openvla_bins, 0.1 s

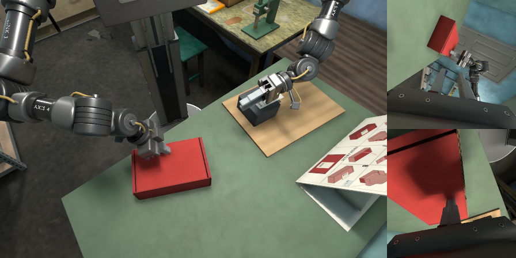R -91 71 711, 46 42 78, -16 -83 54, 0. L 164 -79 687, -86 50 8, -24 -25 -94, 30. Base. Camera 727, -5 -54 -84

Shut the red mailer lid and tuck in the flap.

128 128 129 128 128 128 0 142 116 134 122 126 133 70 128 128 128
